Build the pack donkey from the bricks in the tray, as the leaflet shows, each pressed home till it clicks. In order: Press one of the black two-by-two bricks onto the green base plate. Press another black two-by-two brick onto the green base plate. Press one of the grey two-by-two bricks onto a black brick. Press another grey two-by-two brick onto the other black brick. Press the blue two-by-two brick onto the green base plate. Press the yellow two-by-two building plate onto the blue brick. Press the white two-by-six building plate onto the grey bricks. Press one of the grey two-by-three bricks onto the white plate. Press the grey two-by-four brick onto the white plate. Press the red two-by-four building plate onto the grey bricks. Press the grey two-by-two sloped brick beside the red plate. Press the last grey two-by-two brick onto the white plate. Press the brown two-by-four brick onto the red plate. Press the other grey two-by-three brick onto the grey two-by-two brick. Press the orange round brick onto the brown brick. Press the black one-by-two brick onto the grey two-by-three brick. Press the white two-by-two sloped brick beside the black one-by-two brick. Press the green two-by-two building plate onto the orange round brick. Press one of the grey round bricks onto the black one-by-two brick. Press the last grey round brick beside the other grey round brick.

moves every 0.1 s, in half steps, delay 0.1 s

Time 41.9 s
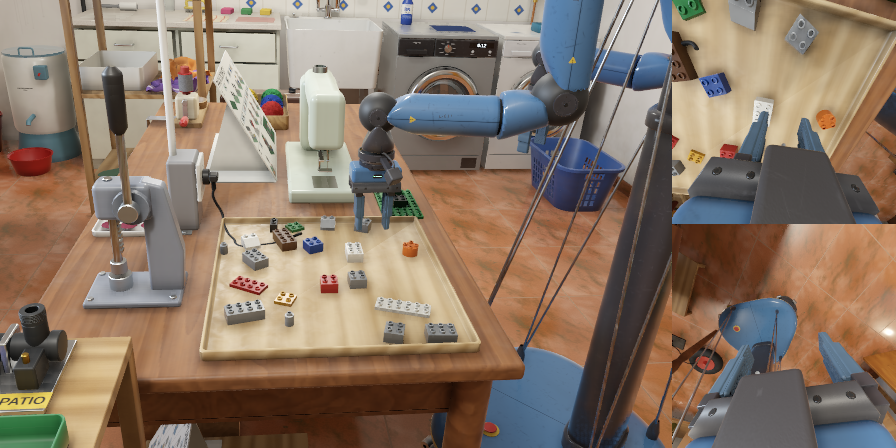C526 R632623624500600500566500575094e690557570 L521634518500600501599499512043e600564512

L470498380
L473498390
L481510422
L490520456
L495514482
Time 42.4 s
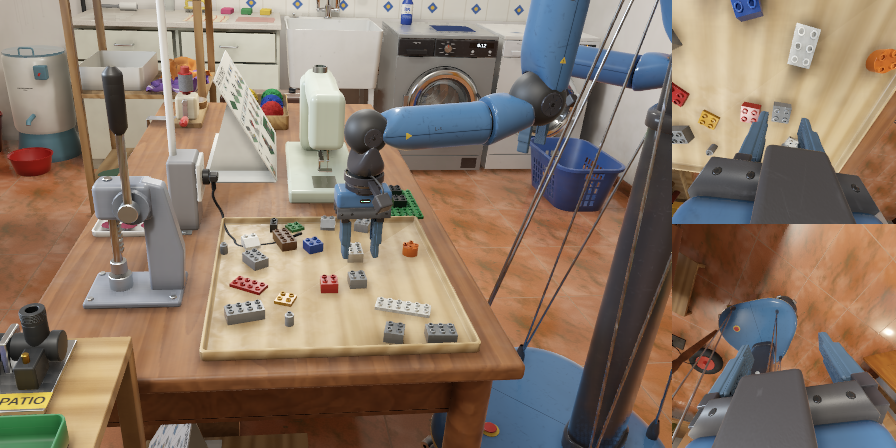C526 R632623624500600500566500575094e690557570 L514635491500600501599500513043e590564513

hold
L500500500
hold
L502504499
L502524499500498500500
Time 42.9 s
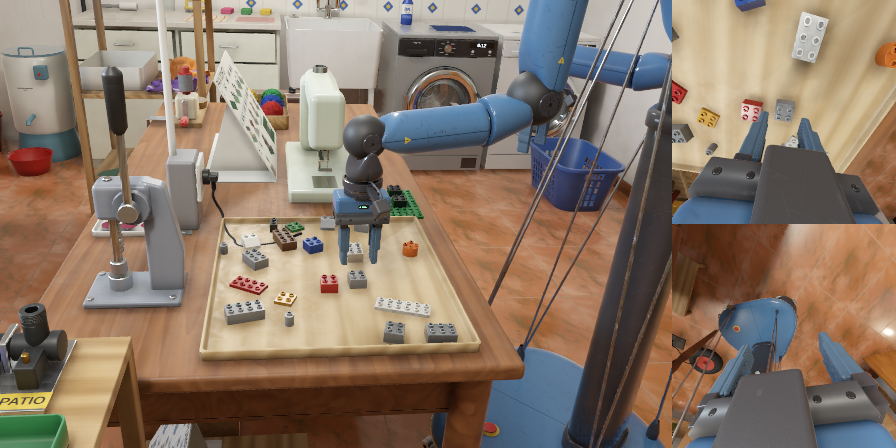C526 R632623624500600500566500575094e690557570 L514637490500600500599500513043e589564512

L502544499
L500548500498498501500
L500540500
L500522500500500500500
hold
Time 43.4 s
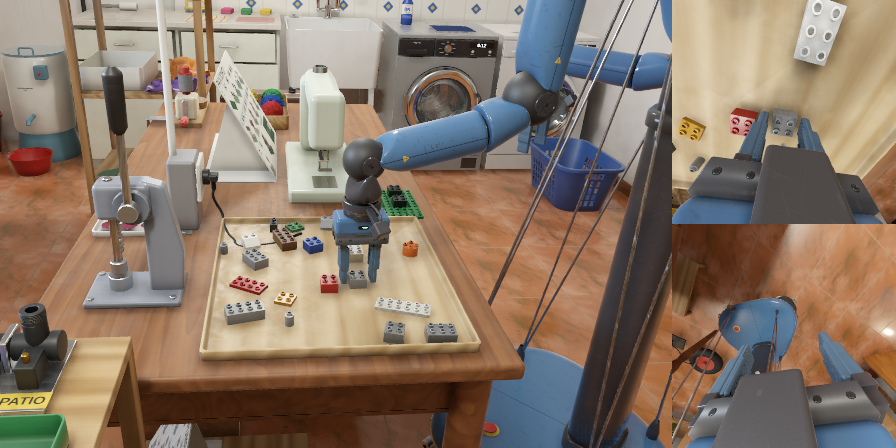C526 R632623624500600500566500575094e690557570 L514646490500600499599500514043e587564512

L500500500
L500500500500500500476
hold
hold
hold
hold
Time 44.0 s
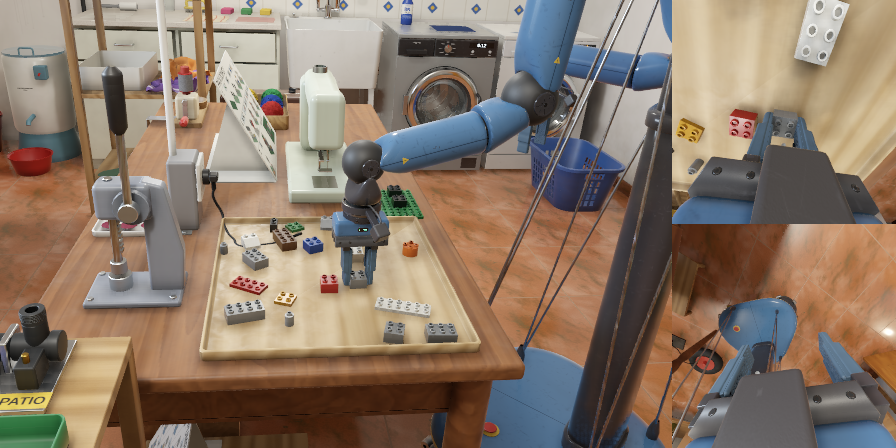C526 R632623624500600500566500575094e690557570 L514647490500600500599500514031e587564512

hold
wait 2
L500474500
L502450508
L511448542
L521460582
